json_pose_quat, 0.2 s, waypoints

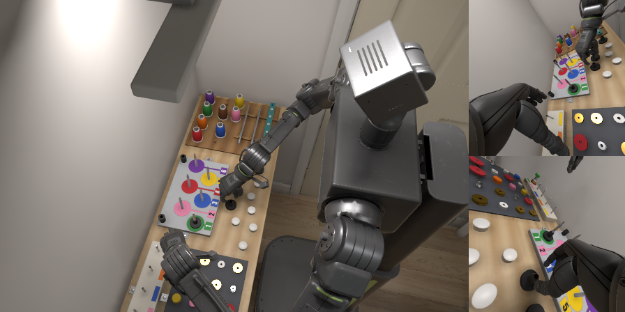R 373 -70 58, 0 0 -100, 81 59 0, 17, tips 13 19 104, 13 60 105, 5 37 63, -8 34 55, -18 32 50. L 451 188 196, 0 0 -100, -57 82 0, 81, tips 13 10 103, 18 -89 104, 3 -89 105, -11 -90 102, -24 -88 86. Base. Camera 236 504 1201, 12 -54 -83, -98 -21 0
{"right": {"position": [0.373, -0.070, 0.058], "rotation": [0.003, -0.454, -0.891, 0.000], "gripper": 0.017, "thumb": [0.013, 0.019, 0.104], "index": [0.013, 0.060, 0.105], "middle": [0.005, 0.037, 0.063], "ring": [-0.008, 0.034, 0.055], "little": [-0.018, 0.032, 0.050]}, "left": {"position": [0.451, 0.188, 0.196], "rotation": [0.001, 0.301, -0.954, -0.001], "gripper": 0.081, "thumb": [0.013, 0.010, 0.103], "index": [0.018, -0.089, 0.104], "middle": [0.003, -0.089, 0.105], "ring": [-0.011, -0.090, 0.102], "little": [-0.024, -0.088, 0.086]}, "base": [0.000, 0.000, 0.000]}

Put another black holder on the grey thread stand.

{"right": {"position": [0.372, -0.071, 0.056], "rotation": [0.003, -0.456, -0.890, 0.000], "ring": [-0.008, 0.034, 0.056], "little": [-0.018, 0.032, 0.049]}}
